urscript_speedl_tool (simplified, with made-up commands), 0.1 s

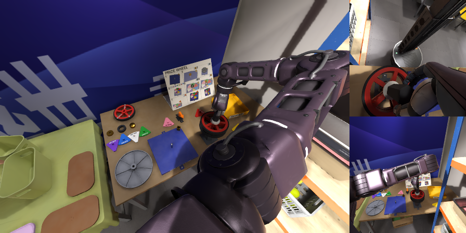R 224 475 446, 9 91 41, -21 42 -88, 38, tips 13 10 105, 20 61 105, 5 61 105, -8 34 55, -18 33 50. Base. Head -48 50. Camera 757, 0 77 64, 100 0 0

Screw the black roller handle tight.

speedl(in_tool([-0.004, 0.005, 0.002, -0.02, 0.01, 0.13]), a=5)
rq_move(146)
set_thumb([0.000, 0.000, 0.000])
set_index([0.000, -0.015, 0.000])
set_middle([0.000, -0.015, 0.000])
set_ring([0.000, 0.000, 0.000])
set_little([0.000, 0.000, 0.000])
set_base([0.000, 0.000, 0.00])
set_head([0.00, 0.00])
